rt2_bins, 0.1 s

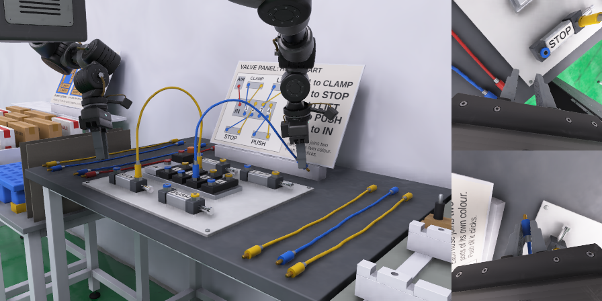R 635 -334 60, 21 -1 -98, -82 -55 -17, 14. L 289 74 65, -8 -31 -95, -72 -64 27, 29. Camera -284 -935 345, 70 67 -23, 69 -72 1

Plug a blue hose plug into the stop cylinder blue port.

0 121 139 131 145 137 116 255 128 141 127 141 142 137 189
